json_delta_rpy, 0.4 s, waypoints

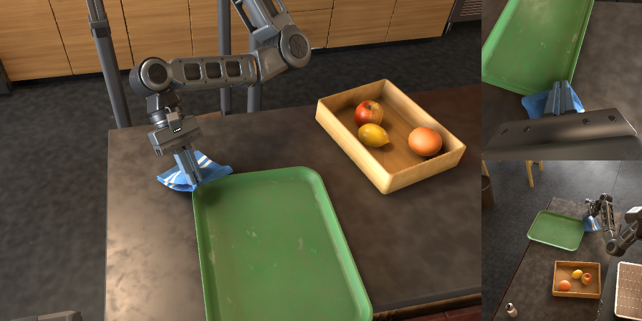R 750 -131 61, 61 19 -77, 28 -96 -1, 4. Camera 1357 -230 750, -65 22 -72, 31 95 0

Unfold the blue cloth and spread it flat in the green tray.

{"arm": {"position": {"x": 36.2, "y": 14.7, "z": 0.4}, "rotation": {"roll": 0.5, "pitch": -1.7, "yaw": 17.6}, "grip": 0.07}}
